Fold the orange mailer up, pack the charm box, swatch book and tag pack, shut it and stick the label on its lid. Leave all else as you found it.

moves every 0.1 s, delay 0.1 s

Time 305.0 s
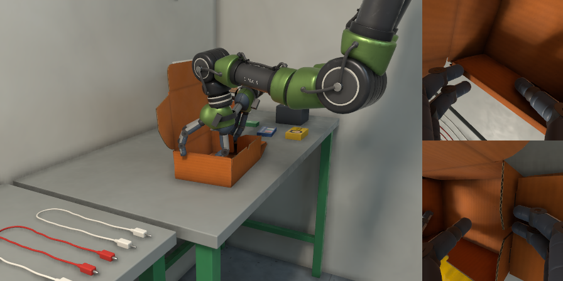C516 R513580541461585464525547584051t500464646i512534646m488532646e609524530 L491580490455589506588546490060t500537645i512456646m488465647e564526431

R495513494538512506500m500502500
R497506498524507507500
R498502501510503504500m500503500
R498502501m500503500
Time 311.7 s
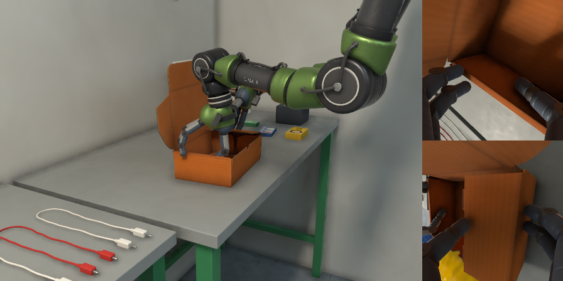C516 R513576540456577454519558579065t500464645i512546647m488546647e609523531 L491580490455589506588546490060t500537645i512456645m488465647e563526431

R496511498514504494500t500505500i500494500m500494500
R496514497519506495500t500504500i500494500m500494500 Li500544492
R496519495531510499500t500504500i500495500m500495500
R497520493538513503500t500505500i500495500m500495500
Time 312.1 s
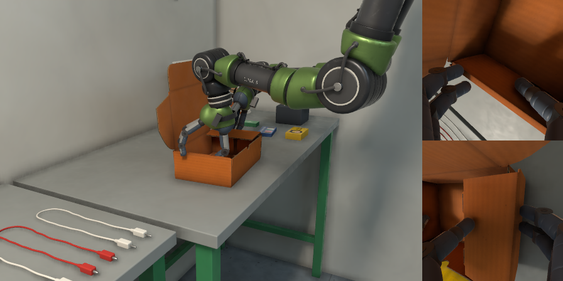C516 R513579540460586469526543586054t500469645i512541647m488540647e611525527 L491580490455589506588546490060t500537645i512456645m488465647e563526431

R498514495530510504500t500505499i500495499m500495499
R498506498517505504500i500495499m500495499
Rt500504500i500495500m500495500
Rm500496500
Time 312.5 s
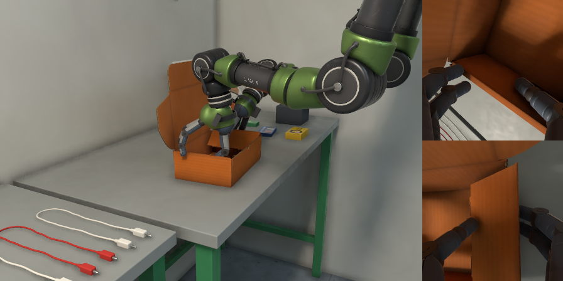C516 R512584539456590504536513592046t500473644i512536646m488536646e621528518 L491580490455589506588546490060t500537645i512456645m488465647e563526431

Rt500503500i500498500m500498500
R498502500t500501500i500499500m500499500
hold
R498503500502501501500t500504499i500497500m500497500
R498505501506502502500t500505499i500496500m500496500
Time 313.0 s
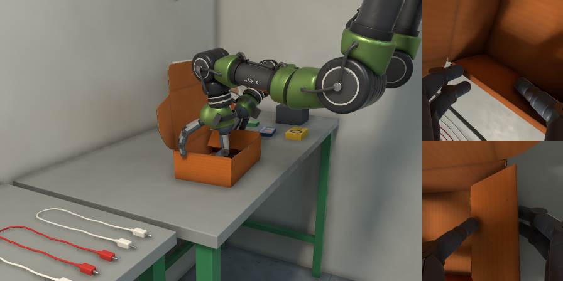C516 R512584540455589506536512593044t500473645i512535646m488534647e621528518 L491580490455589506588546490060t500537645i512456645m488465647e563526431

R498507501509503503500
R499507502510504503500t500505499
R499506502509504503500t500505499i500497499m500497499
R500504502508504503500i500496499m500496499
